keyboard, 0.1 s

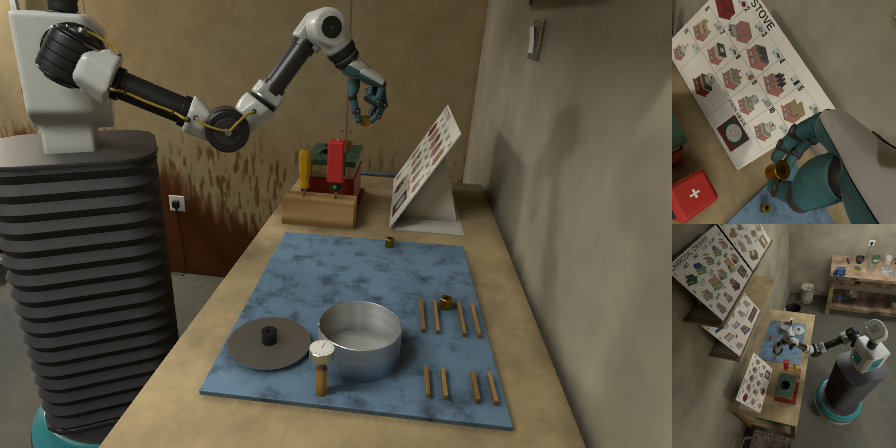R 74 212 1126, 0 100 -1, 94 0 34, 14, tips 15 33 125, 24 62 125, 7 62 125, -10 43 56, -22 42 51. Base. Camera 505, 1 40 92, 100 -3 0

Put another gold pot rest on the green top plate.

> a4 f4 w22 q4 x14
